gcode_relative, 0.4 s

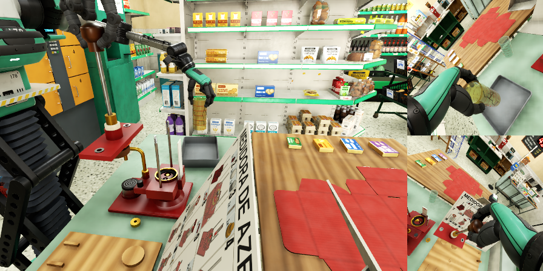R 449 -190 1247, 0 1 -100, 100 1 0, 19, tips 15 29 124, 23 62 125, 6 63 125, -10 43 56, -22 42 51. L 529 309 998, 0 0 -100, -97 26 0, 50, tips 14 -11 124, 24 -76 125, 6 -76 126, -10 -43 56, -22 -42 51. Camera 691 -558 1255, -16 90 -41, 99 17 -1

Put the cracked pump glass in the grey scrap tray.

T1 G91 G1 X0.0 Y0.0 Z0.0 A0.0 B0.0 C0.0 S4.0
T2 G91 G1 X0.7 Y-0.2 Z-90.1 A0.0 B0.0 C0.0 S35.4
